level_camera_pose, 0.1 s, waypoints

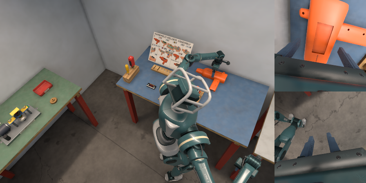R 479 1314 307, 0 100 0, 68 0 -73, 38. L 558 1408 1215, 0 100 0, -54 0 -84, 110. Base. Camera 1471, -10 80 60, 99 12 0
R620828327500600500568500427038 L639852554500600500446500416110 B500500500

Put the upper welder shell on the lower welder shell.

R620829327500600500568500427038 L639858554500600500446500416110
